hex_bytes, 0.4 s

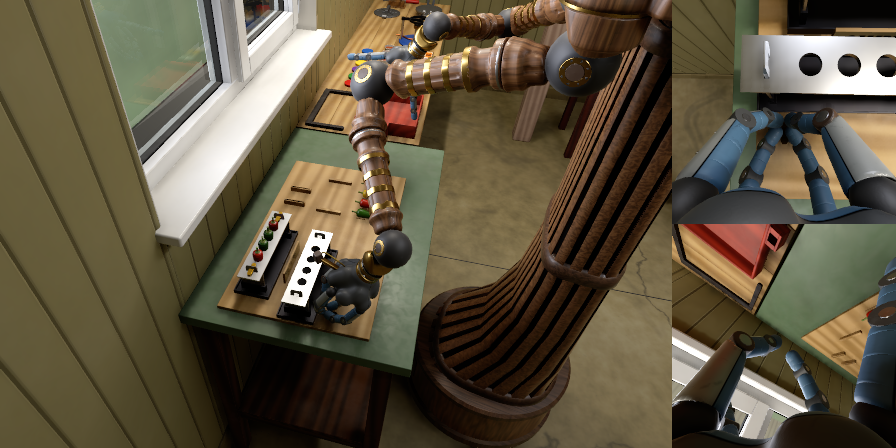R 165 728 1481, -52 83 20, -40 -3 -92, 16, tips 0 -18 179, 146 0 157, 0 18 179, -146 0 157. L -2 943 726, -48 87 11, -43 -35 83, 10, tips 0 14 177, 14 0 177, 1 -15 178, -14 2 178. Camera 981, 1 67 74, 100 -2 0

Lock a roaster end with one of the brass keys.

800800800800800800EB58008008008008008008008008008008008007DB7D97E4800800800F6B800800800800800800800800800800800800
